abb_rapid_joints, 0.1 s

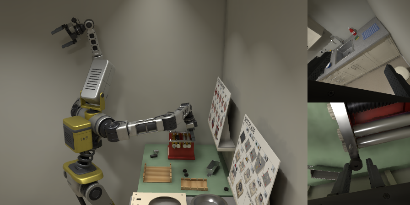R joints 102 39 -102 72 -93 84 -107, 582 -292 1003, 18 -15 -97, 64 77 0, 31. L joints 150 -9 12 42 14 104 120, -21 276 1625, -78 47 -42, 59 31 -75, 110. Torso joints 407. Base. Camera -744 -1628 1806, 58 76 -29, 79 -61 -1
T_ROB_R: MoveAbsJ [102.3,39.2,-102.3,72.2,-92.8,84.4,-107.4], vmax, fine, tool0;
T_ROB_R: g_MoveTo 30.8;
T_ROB_L: MoveAbsJ [150.2,-9.0,11.7,42.4,14.3,104.2,119.6], vmax, fine, tool0;
T_ROB_L: g_MoveTo 110.0;
Set_torso [407.1];
Set_base [0.0,0.0,0.0];

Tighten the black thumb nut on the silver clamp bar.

T_ROB_R: MoveAbsJ [104.1,41.0,-104.0,78.5,-92.2,84.1,-103.2], vmax, fine, tool0;
T_ROB_R: g_MoveTo 30.3;
T_ROB_L: MoveAbsJ [150.0,-9.0,11.6,42.6,14.3,104.1,119.5], vmax, fine, tool0;
Set_base [0.0,0.1,0.0];
